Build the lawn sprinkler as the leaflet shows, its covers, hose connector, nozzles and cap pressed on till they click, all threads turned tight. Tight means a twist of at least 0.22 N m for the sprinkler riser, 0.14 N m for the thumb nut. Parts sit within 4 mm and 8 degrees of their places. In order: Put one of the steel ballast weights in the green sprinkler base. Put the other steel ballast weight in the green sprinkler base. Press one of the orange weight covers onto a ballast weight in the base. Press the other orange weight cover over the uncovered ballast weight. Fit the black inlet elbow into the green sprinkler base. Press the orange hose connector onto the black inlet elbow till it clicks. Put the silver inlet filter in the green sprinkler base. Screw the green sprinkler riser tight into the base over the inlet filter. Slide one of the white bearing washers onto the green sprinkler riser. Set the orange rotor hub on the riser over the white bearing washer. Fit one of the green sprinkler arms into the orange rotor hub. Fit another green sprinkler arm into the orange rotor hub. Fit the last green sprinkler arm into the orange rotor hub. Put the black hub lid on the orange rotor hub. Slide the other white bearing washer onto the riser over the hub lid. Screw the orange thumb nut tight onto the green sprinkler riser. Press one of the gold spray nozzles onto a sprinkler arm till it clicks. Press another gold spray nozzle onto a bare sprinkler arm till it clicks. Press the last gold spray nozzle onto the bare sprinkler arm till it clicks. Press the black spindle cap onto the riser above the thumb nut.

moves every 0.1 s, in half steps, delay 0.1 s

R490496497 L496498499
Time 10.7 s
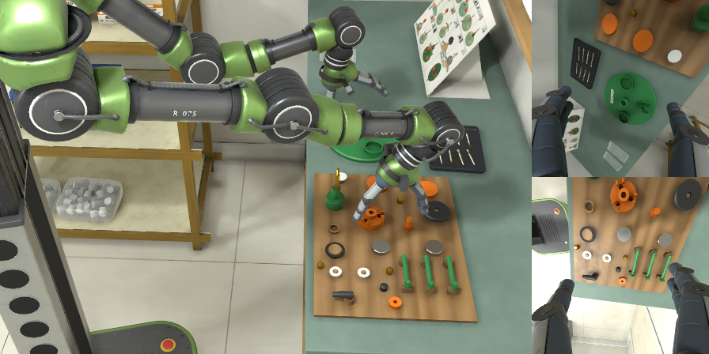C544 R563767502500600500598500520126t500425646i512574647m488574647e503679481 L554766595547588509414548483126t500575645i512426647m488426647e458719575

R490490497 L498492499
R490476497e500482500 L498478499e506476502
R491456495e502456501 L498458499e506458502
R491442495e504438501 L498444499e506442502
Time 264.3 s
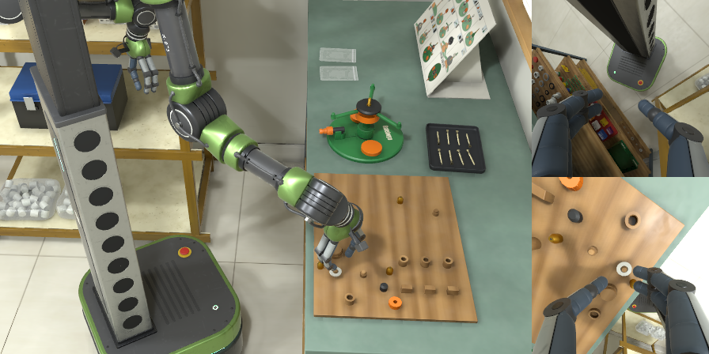C544 R538801496500600501415500447035t500474645i512526647m488525646e459732543 L409790648509592461437536569049t500534646i512468646m488467647e337708629

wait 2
R499498502
hold
R501498502
hold
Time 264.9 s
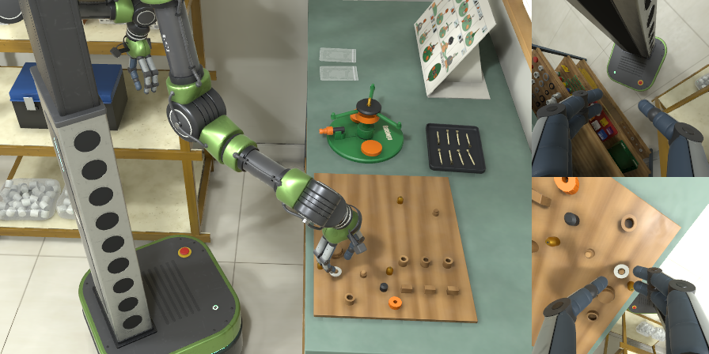C544 R537801496500600500415500448035t500474645i512526647m488525646e458732543 L409790648509592461437536569049t500534646i512468646m488467647e337708629

hold
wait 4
R497510503
R494522507500502500500
R494536507
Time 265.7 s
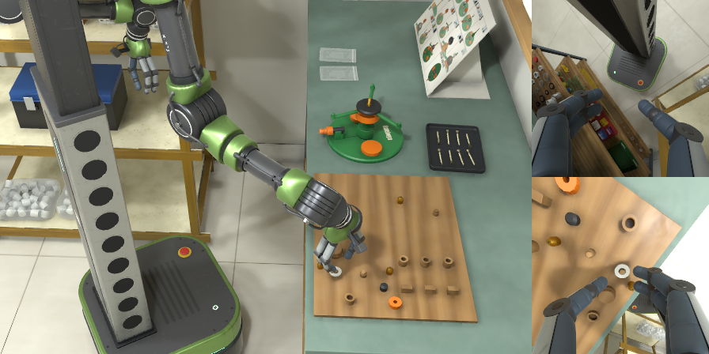C544 R537801496500600500415500448035t500474645i512526647m488525646e458732543 L409790648509592461437536569049t500534646i512468646m488467647e337708629

R495540505
R498538501
R498534501
R500526500
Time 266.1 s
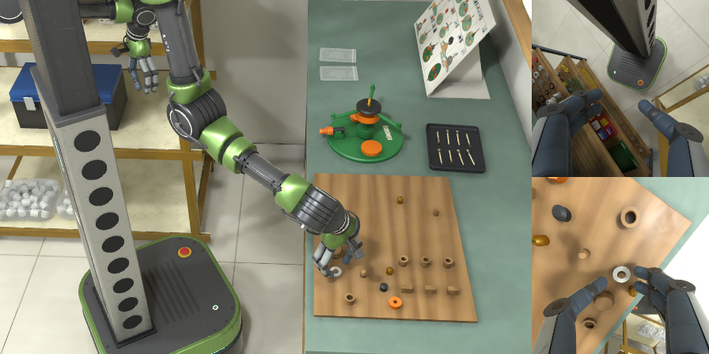C544 R537807497500600500414500448035t500474645i512526647m488525646e459732543 L409790648509592461437536569049t500534646i512468646m488467647e337708629

R499520502
hold
hold
hold
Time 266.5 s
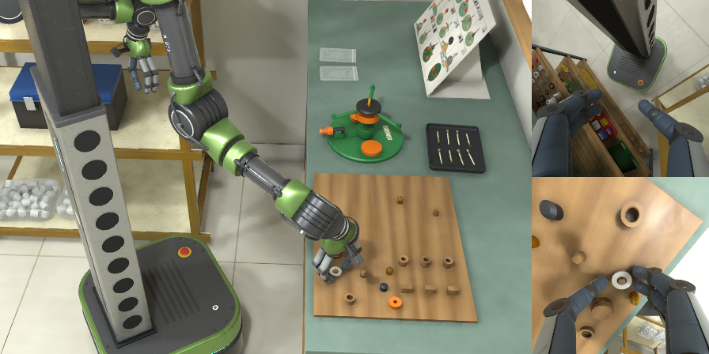C544 R537811497500600500414500448035t500474645i512526647m488525646e459731542 L409790648509592461437536569049t500534646i512468646m488467647e337708629

Rt500504500i500495499m500497500
Rt500505500i500494499m500496500
Ri500494500m500496500
Rt500505500i500495500m500496500
Rt500505500i500496500m500496500
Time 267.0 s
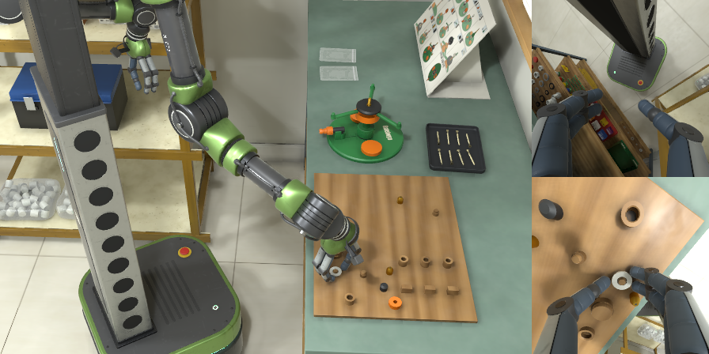C544 R537811497500600500414500448026t500478645i512521646m488522646e459731542 L409790648509592461437536569049t500534646i512468646m488467647e337708629

Rt500505500i500495500m500496500
Rt500499500i500495500m500499500
Rt500502499i500498499m500499499
Rt500506498i500497499m500496499
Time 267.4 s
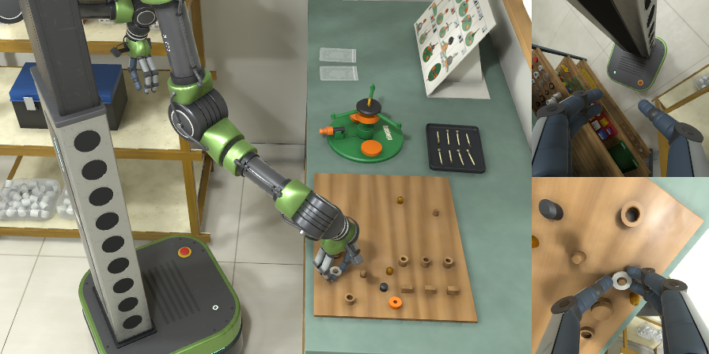C544 R537811497500600500414500448021t500481646i512517647m488520647e459731542 L409790648509592461437536569049t500534646i512468646m488467647e337708629

Rt500509497i500497498m500495499
Rt500506498m500496499
Ri500496498
Ri500495499m500495499
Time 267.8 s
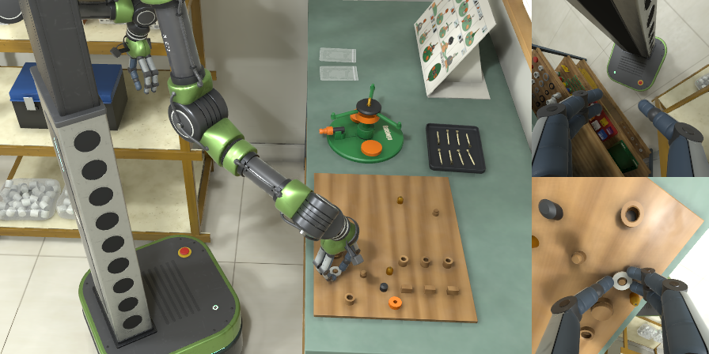C544 R537811497500600500414500448019t500483645i512517646m488520646e459731542 L409790648509592461437536569049t500534646i512468646m488467647e337708629

Rt500505499
hold
Rt500506498i500495498m500494498
hold
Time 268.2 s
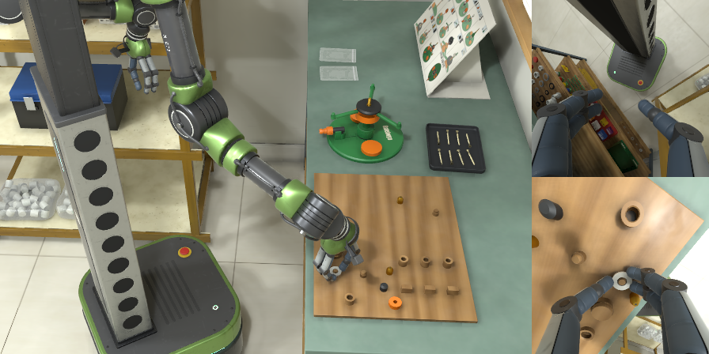C544 R537811497500600500414500448019t500482645i512517647m488519647e459731542 L409790648509592461437536569049t500534646i512468646m488467647e337708629

R500494500
R498486499
R498476499
R498468501i500495498
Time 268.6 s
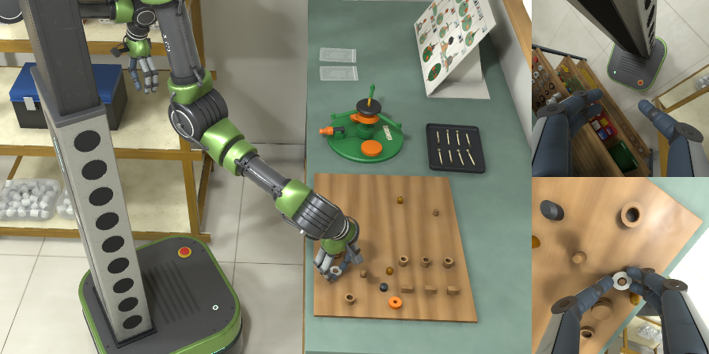C544 R537811497500600500414500448018t500482645i512517646m488519646e459731543 L409790648509592461437536569049t500534646i512468646m488467647e337708629

R499454502t500507497m500494498
R499438502
R502414509500498500500t500507498
R504390518500494500500i500494498
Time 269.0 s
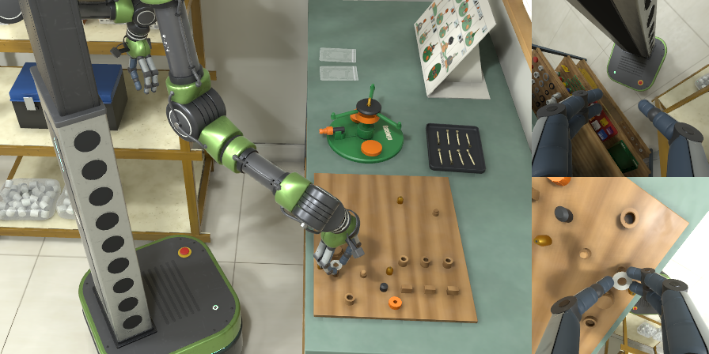C544 R537804497500600500414500448018t500483645i512517646m488519646e458732544 L409790648509592461437536569049t500534646i512468646m488467647e337708629

R508380539500486500500t500507498m500493498
R515386566499478502500
R522408595501470502500
R528432617501464502500
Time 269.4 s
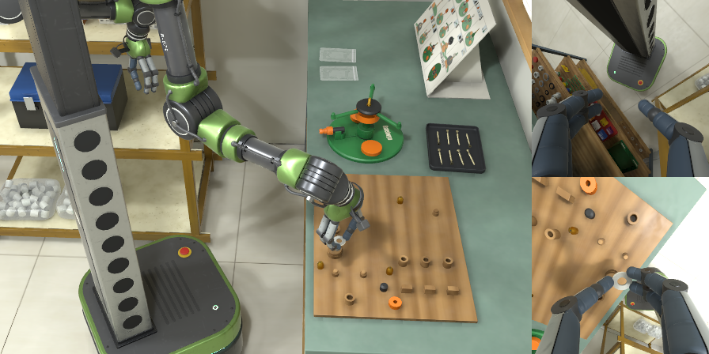C544 R538786502500600500418500443018t500482645i512517646m488519646e456732546 L409790648509592461437536569049t500534646i512468646m488467647e337708629

R531458631502458501500
R533476637502456501500
R533486639502454499500
R532490641502454501500
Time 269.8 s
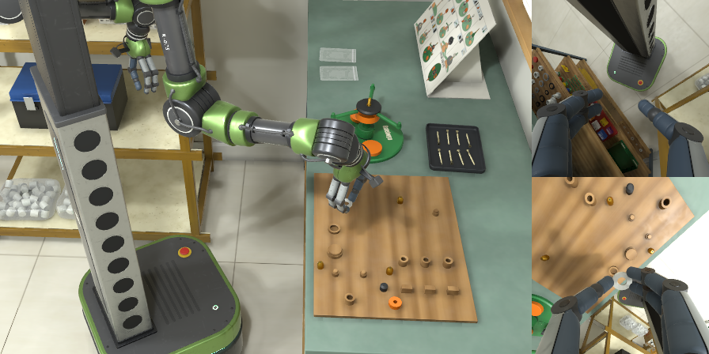C544 R543777522500600499432499426018t500482645i512517646m488519646e456732549 L409790648509592461437536569049t500534646i512468646m488467647e337708629

R532490641501454498500
R534490642500454500500
R535490640502454499500
R535490640502454501500
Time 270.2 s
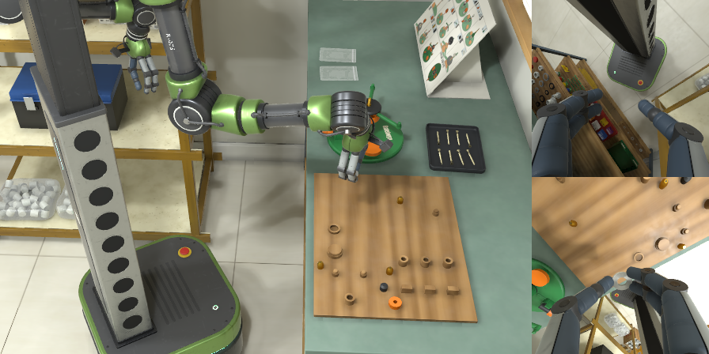C544 R549775545500600499454499411018t500482645i512517646m488519646e458732551 L409790648509592461437536569049t500534646i512468646m488467647e337708629

R535492640502454501500
R535490640502454501500
R532490641502454499500
R532490641502454499500
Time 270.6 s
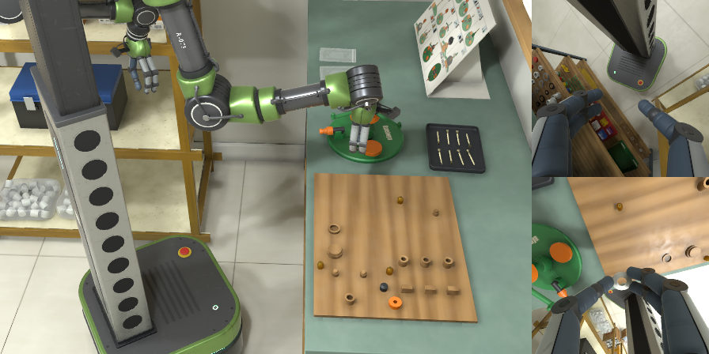C544 R555774568499600499478499402018t500482645i512517646m488519646e466731553 L409790649509592461437536569049t500534646i512468646m488467647e337708629

R532490641502454499500
R533490639502454501500
R533490639502454501500
R533490639502456501500
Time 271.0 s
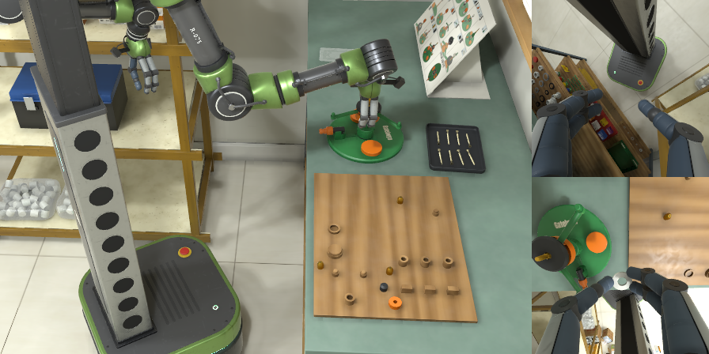C544 R560773591500600499505499400018t500482645i512517646m488519646e477728559 L409790649509592461437536569049t500534646i512468646m488467647e337708629

R532494635500458500500
R529502624501462498500
R522516597501472498500
R514530564502482499500
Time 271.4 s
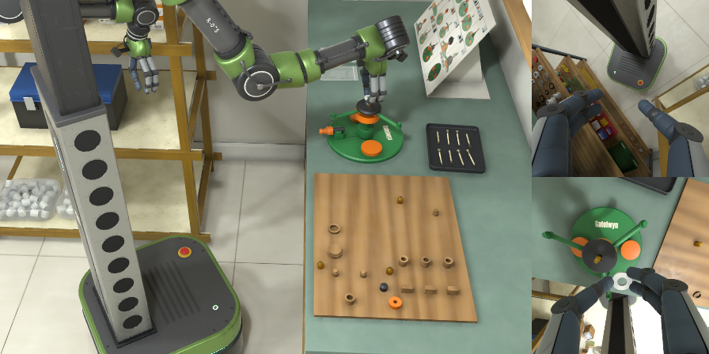C544 R566772614500600499529499404018t500482645i512517646m488519646e490721568 L409790649509592461437536569049t500534646i512468646m488467647e337708629

R506532533
R501522513
hold
hold
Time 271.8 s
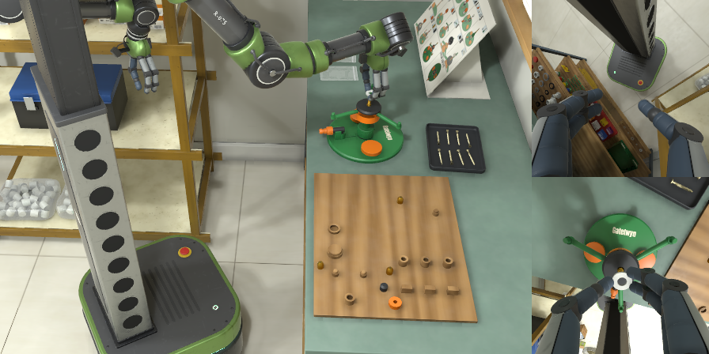C544 R568777622500600500537500407018t500482645i512517646m488519646e495718573 L409790649509592461437536569049t500534646i512468646m488467647e337708629

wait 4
R499498498
hold
R497498497
hold
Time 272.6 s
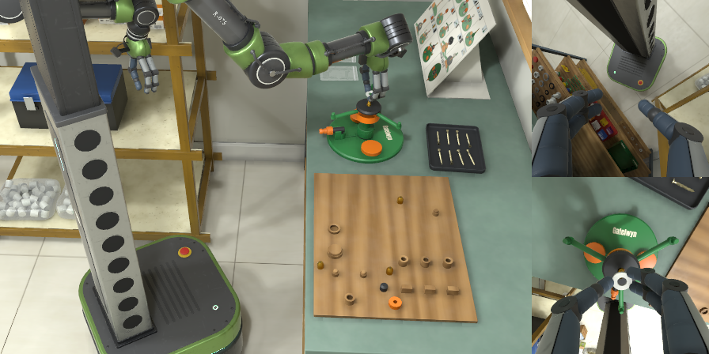C544 R568777622500600500536500407018t500482645i512517646m488519646e495718573 L409790649509592461437536569049t500534646i512468646m488467647e337708629

hold
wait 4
R499506502496500501500
R499514502492500500500
R499522504492500500500
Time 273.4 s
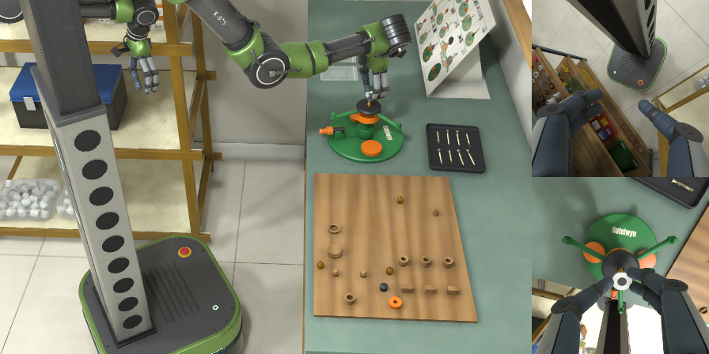C544 R568778622500600499536499407018t500482645i512517646m488519646e494718573 L409790649509592461437536569049t500534646i512468646m488467647e337708629

R498526501
R498524499i500495499m500492497
R498522499
R498516499
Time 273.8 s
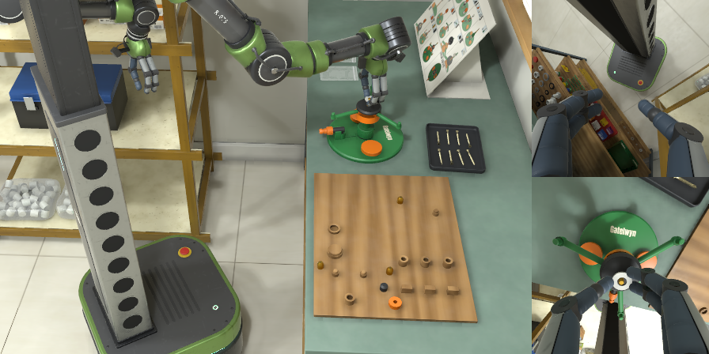C544 R568782622500600496536496407018t500482645i512517646m488519646e495717574 L409790649509592461437536569049t500534646i512468646m488467647e337708629

R498512499
Rt500506498i500496499m500494498
R498502499t500504499i500497499m500495498
hold
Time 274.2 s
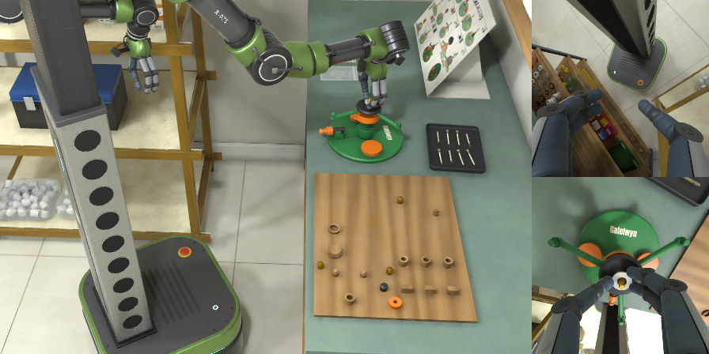C544 R568784623500600496536496407018t500482645i512517646m488519646e496717574 L409790649509592461437536569049t500534646i512468646m488467647e337708629

hold
hold
Rt500503499i500498499m500497499
Rt500501500i500500501m500500501
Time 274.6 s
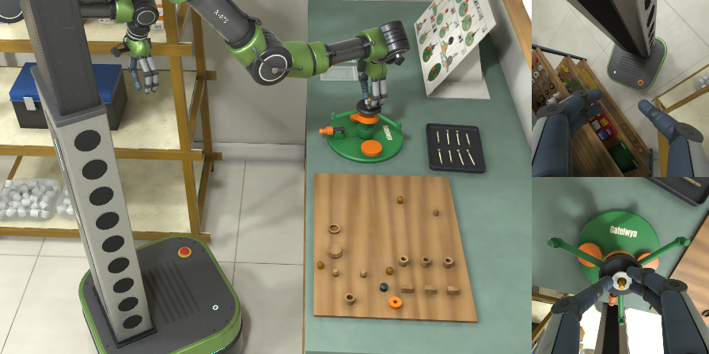C544 R568784623500600496536496407019t500482645i512517646m488519646e496717574 L409790649509592461437536569049t500534646i512468646m488467647e337708629

Rt500498500i500502500m500502500
Rt500497500i500503500m500503500
Rt500497500
Ri500502500m500502500
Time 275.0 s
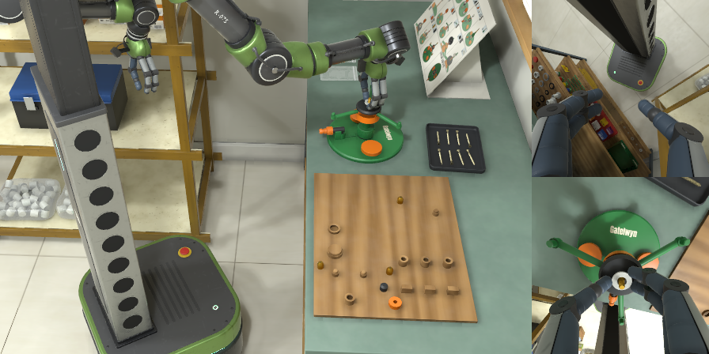C544 R568784623500600496536496407024t500480645i512519647m488521646e496717574 L409790649509592461437536569049t500534646i512468646m488467647e337708629

Rm500499500
hold
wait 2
R498488499t500496500i500505500m500503500
R499474498t500495500m500504500
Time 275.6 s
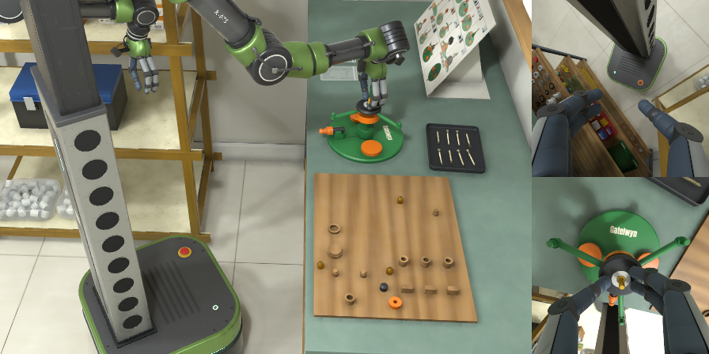C544 R568784623500600496536496407026t500478645i512521647m488521646e496717574 L409790649509592461437536569049t500534646i512468646m488467647e337708629

R498450493500502500500
R498432483500506500500
R498434448500520500500
R498452408500534500500
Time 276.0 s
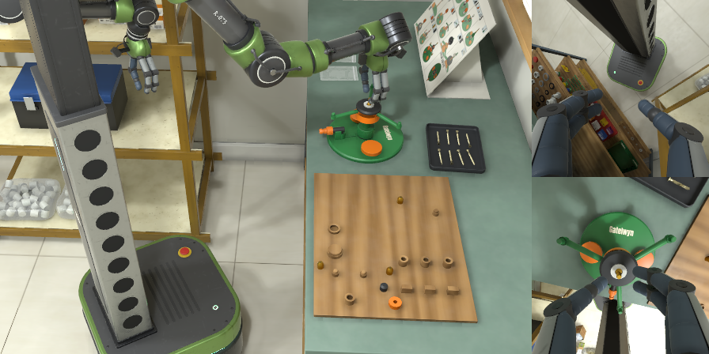C544 R568776621500600496535496406034t500473646i512525647m488525646e495717574 L409790649509592461437536569049t500534646i512468646m488467647e337708629

R499484373500546500500
R499506357502552501500
R499524351502554501500
R499530351500556500500
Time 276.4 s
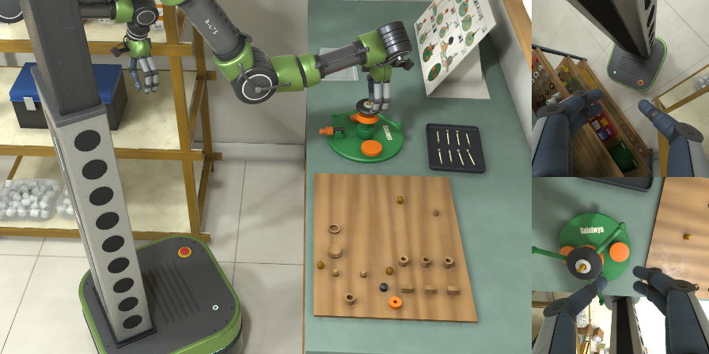C544 R568773602499600497510497401035t500473646i512525647m488525646e488723565 L409790649509592461437536569049t500534646i512468646m488467647e337708629

R498532352500556500500
R498532352500556500500
R498532352501554498500
R498530352499554498500
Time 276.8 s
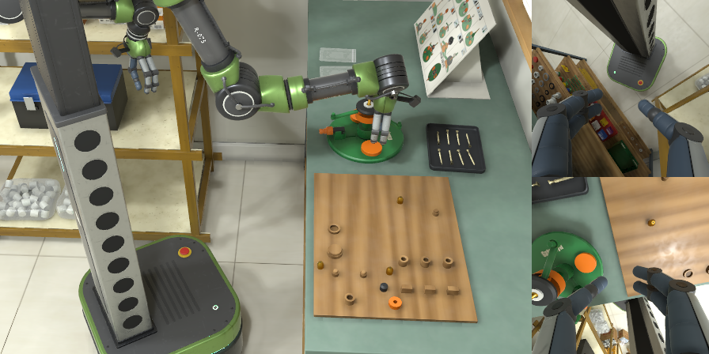C544 R568779577498600499478498402035t500473646i512525647m488525646e480727556 L409790649509592461437536569049t500534646i512468646m488467647e337708629

R498532352498554499500
R498530352498556499500
R498532352498556499500
R498532352499554498500
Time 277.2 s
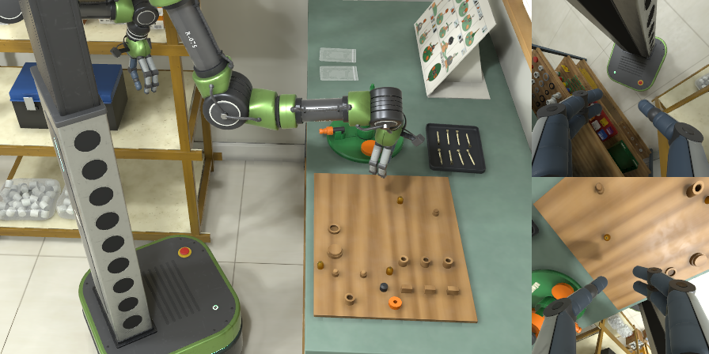C544 R568784553498600499449498414035t500473646i512525647m488525646e475728550 L409790649509592461437536569049t500534646i512468646m488467647e337708629

R500530353499554498500
R498532352499554498500
R500530353499556498500
R498532352498556499500
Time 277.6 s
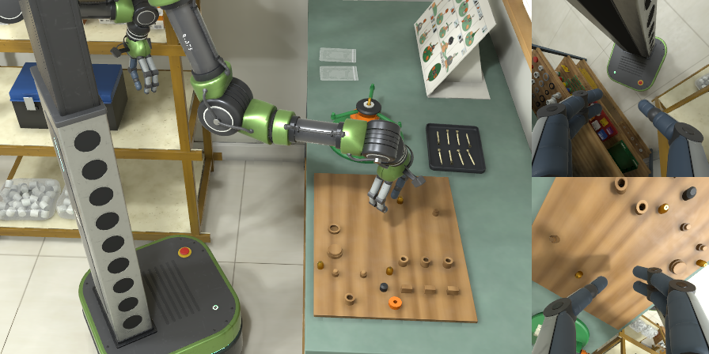C544 R568789528498600500425499434035t500473646i512525647m488525646e474728545 L409790648509592461437536569049t500534646i512468646m488467647e337708629

R498530352498556499500
R498530352498554499500
R500530353499554498500
R500530355499554498500
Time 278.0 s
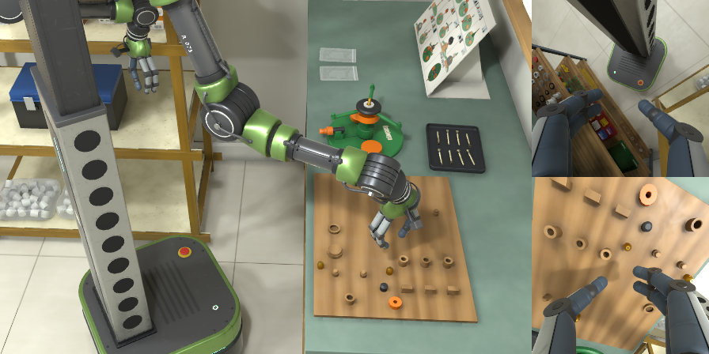C544 R569795504498600501408499460035t500473646i512525647m488525646e477727538 L409790648509592461437536569049t500534646i512468646m488467647e337708629

R500528363499552498500
R498524377498546499500
R497520402498536499500
R499514427498528499500
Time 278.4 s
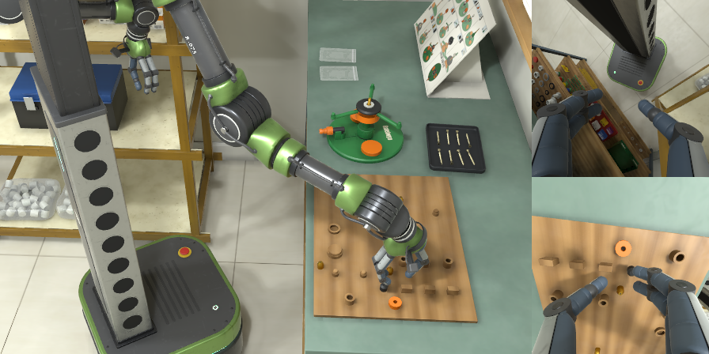C544 R569800482499600501401499488035t500473646i512525647m488525646e483722528 L409790648509592461437536569049t500534646i512468646m488467647e337708629

R499508458
R499502481
R497498495498502499500
hold
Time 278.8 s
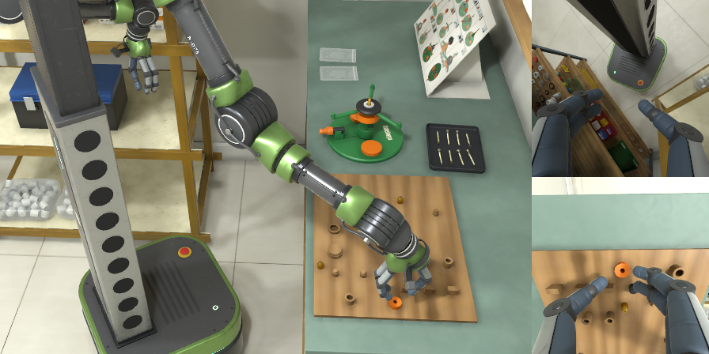C544 R569802474499600501400499498035t500473646i512525647m488525646e486719524 L409790648509592461437536569049t500534646i512468646m488467647e337708629

hold
hold
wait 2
R499498504
hold
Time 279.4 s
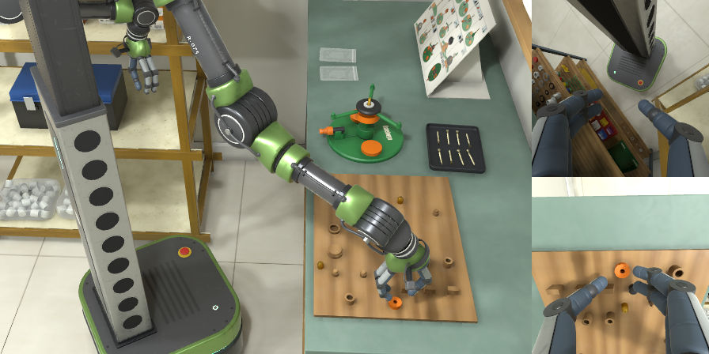C544 R569801474500600500400500498035t500473646i512525647m488525646e486719524 L409790648509592461437536569049t500534646i512468646m488467647e337708629

hold
hold
hold
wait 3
R497510505
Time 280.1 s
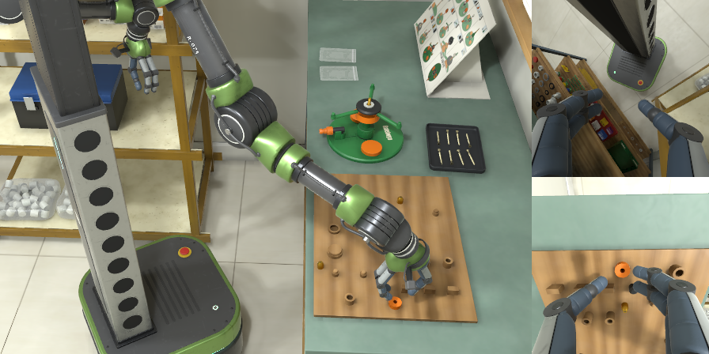C544 R569801474500600500400500498035t500473646i512525647m488525646e486719524 L409790648509592461437536569049t500534646i512468646m488467647e337708629

R494522507
R494534507
R497538503
R498536501
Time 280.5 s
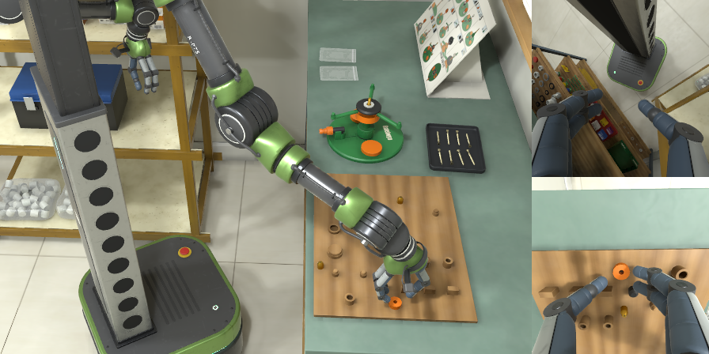C544 R568805475499600500400499498035t500473646i512525647m488525646e486719524 L409790648509592461437536569049t500534646i512468646m488467647e337708629

R498532499
R498524501
R498518501
hold
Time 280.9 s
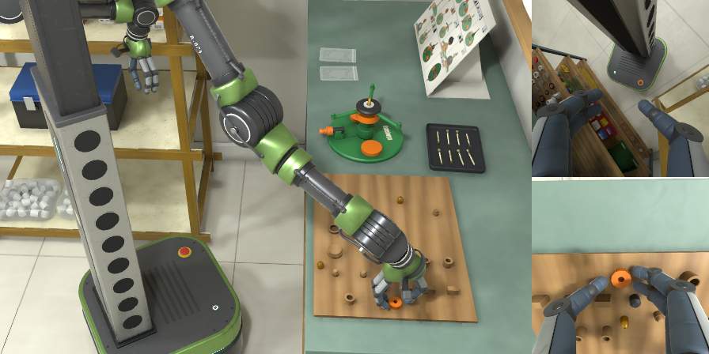C544 R568811475499600500400499498035t500473646i512525647m488525646e489717522 L409790648509592461437536569049t500534646i512468646m488467647e337708629

hold
hold
Rt500504500i500495500m500497500
Rt500505500m500496500
Rt500505500i500495500
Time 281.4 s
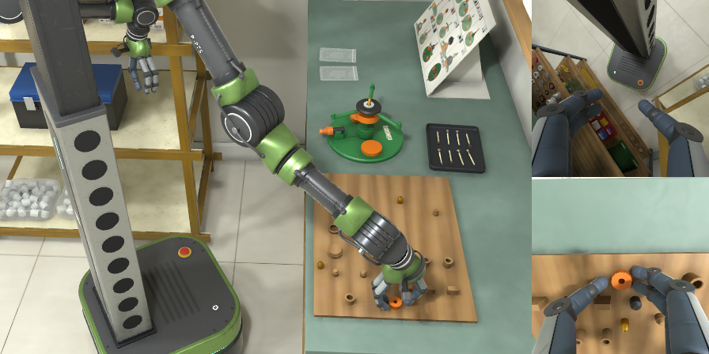C544 R568812475500600500400500498031t500475645i512524647m488524646e490716521 L409790648509592461437536569049t500534646i512468646m488467647e337708629

Rt500505500i500495500m500496501
Rt500505500i500495500m500496501
Rt500505500i500495500m500495500
Rt500501500i500499500m500494500
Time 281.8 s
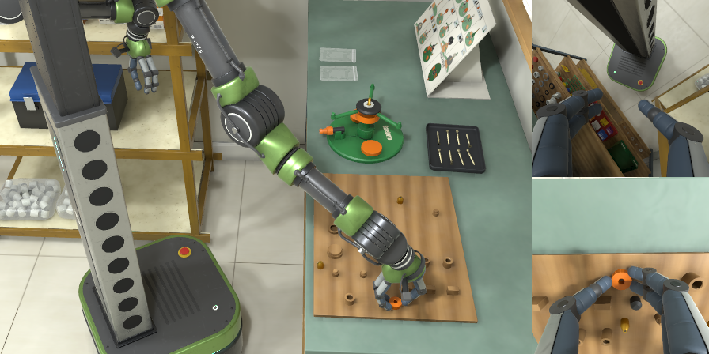C544 R568811475500600500400500498022t500480646i512519647m488519647e490716521 L409790648509592461437536569049t500534646i512468646m488467647e337708629

Rt500501500i500498500m500499500
Rt500505498i500495498m500497498
Rt500510496i500492497m500494497
Rt500512496i500491497m500492497
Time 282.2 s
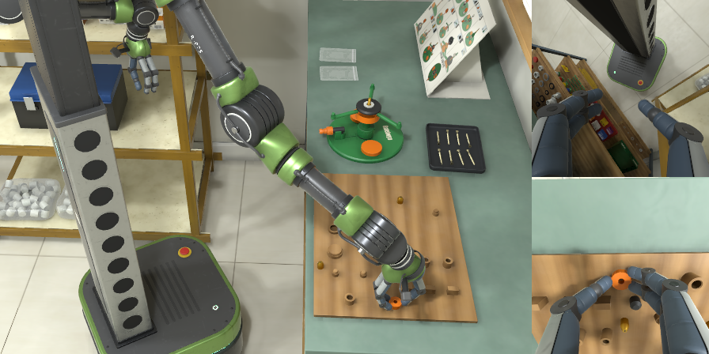C544 R568812475500600500400500498020t500481645i512518647m488517647e489716521 L409790648509592461437536569049t500534646i512468646m488467647e337708629

R499500502t500511496
hold
Ri500491497
Rm500492497
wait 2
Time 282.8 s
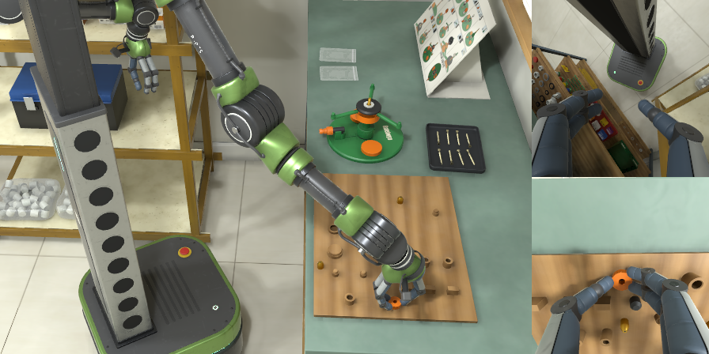C544 R568812475499600500400499498018t500482645i512517646m488517646e490716521 L409790648509592461437536569049t500534646i512468646m488467647e337708629

R499488502501500498500
R499474502
R498448501
R497424503500496500500
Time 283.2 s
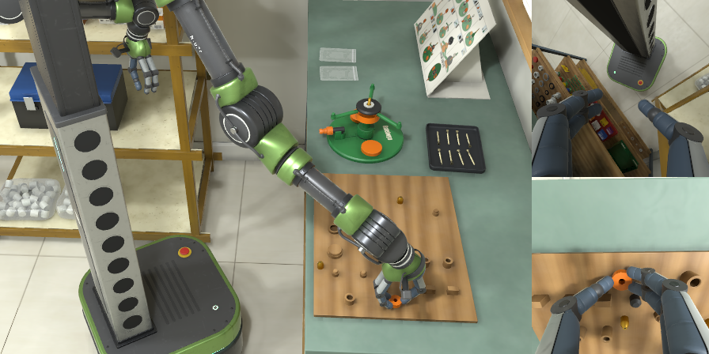C544 R568810475500600500400500498018t500482645i512517646m488517646e489717522 L409790648509592461437536569049t500534646i512468646m488467647e337708629

R496396514500484500500
R499378527500466500500
R498382547500444500500
R498400562500424500500
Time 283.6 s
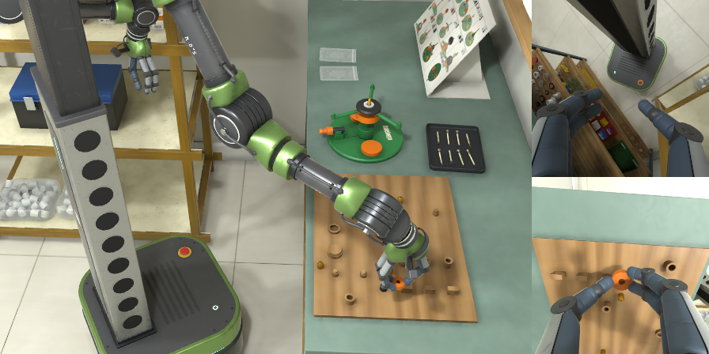C544 R568793477500600500401500487018t500482645i512517646m488517646e483721526 L409790648509592461437536569049t500534646i512468646m488467647e337708629

R499428572500410500500
R501450575500404500500
R500466577500402500500
R500476577502402501500
